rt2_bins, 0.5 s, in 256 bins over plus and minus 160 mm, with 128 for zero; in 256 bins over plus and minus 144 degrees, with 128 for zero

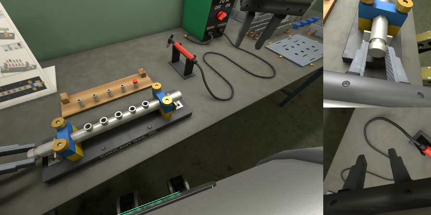R 360 -331 216, 8 -6 -100, 56 83 -1, 38. L 295 250 66, 15 -86 -48, -99 -17 0, 29. Base. Head -17 54. Camera 110 -22 386, 57 -18 -80, -30 -95 0

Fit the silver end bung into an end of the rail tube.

0 128 128 128 128 128 128 168 129 121 128 128 128 128 255 128 128 128 128 128
